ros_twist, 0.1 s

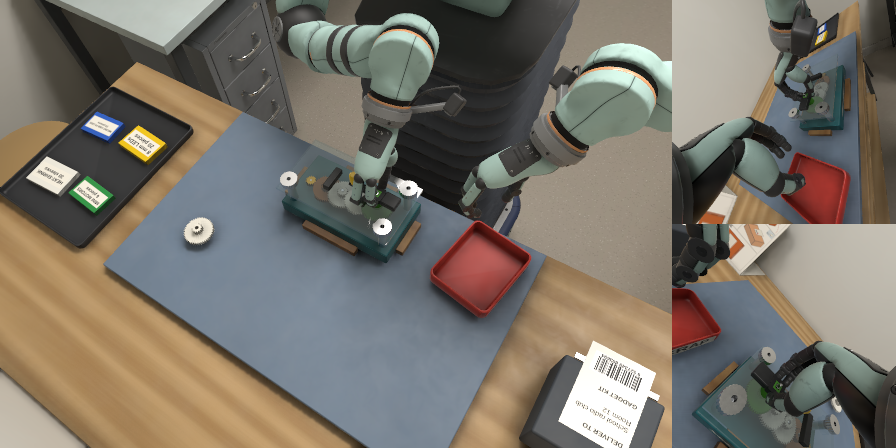R 392 57 931, -1 0 -100, 100 0 -1, 18, tips 13 24 104, 17 54 105, 3 54 105. L 352 209 974, 0 0 -100, -75 66 0, 33, tips 13 -17 104, 18 -62 106, 3 -62 105. Base. Camera 734 285 1558, -37 -34 -86, -55 83 -10

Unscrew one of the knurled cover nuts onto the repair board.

right_twist: {linear: {x: 0.001, y: -0.020, z: 0.078}, angular: {x: -0.02, y: -0.04, z: 0.17}}
right_gripper: {position: 0.003}
right_thumb: {thumb_x: 0.000, thumb_y: 0.000, thumb_z: 0.000}
right_index: {index_x: 0.000, index_y: 0.000, index_z: 0.000}
right_middle: {middle_x: 0.000, middle_y: 0.000, middle_z: 0.000}
left_twist: {linear: {x: 0.034, y: -0.058, z: -0.003}, angular: {x: 0.00, y: 0.00, z: -0.73}}
left_gripper: {position: 0.033}
left_thumb: {thumb_x: 0.000, thumb_y: 0.000, thumb_z: 0.000}
left_index: {index_x: 0.000, index_y: 0.000, index_z: 0.000}
left_middle: {middle_x: 0.000, middle_y: 0.000, middle_z: 0.000}
cmd_vel: {linear: {x: 0.000, y: 0.000}, angular: {z: 0.00}}
